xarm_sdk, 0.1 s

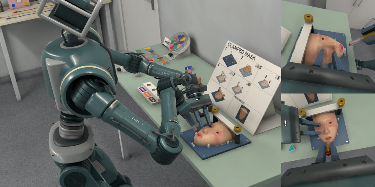R 429 -76 126, 42 9 -90, 21 -98 0, 15. L 506 -22 63, 9 -72 -68, -99 -11 -2, 26. Base. Camera 64 -1430 1024, 11 87 -47, 98 -18 -11
right.set_servo_cartesian([429.0, -75.8, 125.8, 179.7, -25.4, 12.4])
right.set_gripper_position(118)
left.set_servo_cartesian([505.9, -22.0, 62.8, -178.3, -46.7, -85.0])
left.set_gripper_position(203)
base.move(0.0, 0.0, 0.0)

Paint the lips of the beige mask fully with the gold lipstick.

right.set_servo_cartesian([439.8, -84.1, 115.5, 179.8, -25.4, 12.4])
right.set_gripper_position(2)
left.set_servo_cartesian([505.1, -21.9, 59.7, -178.7, -46.4, -84.7])
base.move(-0.1, 0.0, 0.0)
